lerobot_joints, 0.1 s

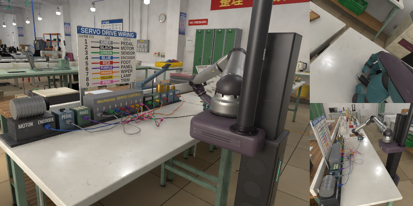R joints 72 70 49 74 107 -94 -10, 347 -449 -4, 1 -17 -98, -100 -5 0, 16, tips 17 25 107, 17 69 108, 7 43 74, -10 40 64, -21 40 58. Torso joints 640. Base. Camera -268 855 403, 63 -74 -25, -75 -66 4
{"j1.pos": 71.5, "j2.pos": 70.3, "j3.pos": 48.7, "j4.pos": 73.7, "j5.pos": 106.6, "j6.pos": -93.5, "j7.pos": -10.2, "grip.pos": 17, "thumb_x.pos": 16.8, "thumb_y.pos": 24.9, "thumb_z.pos": 106.5, "index_x.pos": 17.0, "index_y.pos": 68.6, "index_z.pos": 107.9, "middle_x.pos": 6.6, "middle_y.pos": 43.3, "middle_z.pos": 73.8, "ring_x.pos": -9.9, "ring_y.pos": 40.5, "ring_z.pos": 64.3, "little_x.pos": -21.4, "little_y.pos": 40.2, "little_z.pos": 58.1, "t1.pos": 640.4, "forward.pos": 0.0, "left.pos": 0.0, "turn_left.pos": 0.0}

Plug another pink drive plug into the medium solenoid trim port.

{"j1.pos": 71.5, "j2.pos": 70.4, "j3.pos": 48.6, "j4.pos": 73.6, "j5.pos": 106.6, "j6.pos": -93.5, "j7.pos": -10.2, "grip.pos": 18, "thumb_x.pos": 16.7, "thumb_y.pos": 23.8, "thumb_z.pos": 106.9, "index_x.pos": 17.0, "index_y.pos": 68.8, "index_z.pos": 107.9, "middle_x.pos": 6.5, "middle_y.pos": 43.5, "middle_z.pos": 74.3, "ring_x.pos": -9.9, "ring_y.pos": 40.5, "ring_z.pos": 65.2, "little_x.pos": -21.4, "little_y.pos": 38.9, "little_z.pos": 59.5, "t1.pos": 640.3, "forward.pos": -0.1, "left.pos": 0.0, "turn_left.pos": 0.0}
